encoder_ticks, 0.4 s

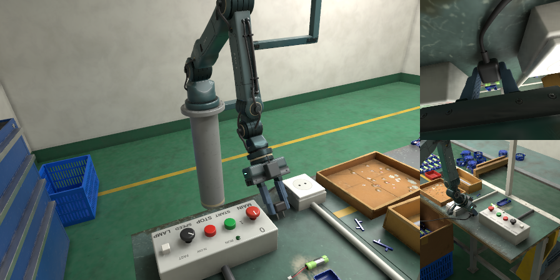R joints -3 53 122 1 -32 0, 502 22 28, 61 2 -79, -4 100 -1, 33. Camera 941 -285 490, -86 27 -44, 35 93 -9
2016,2648,3434,2056,1679,2052,33

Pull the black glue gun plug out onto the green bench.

2014,2649,3436,2057,1676,2055,54
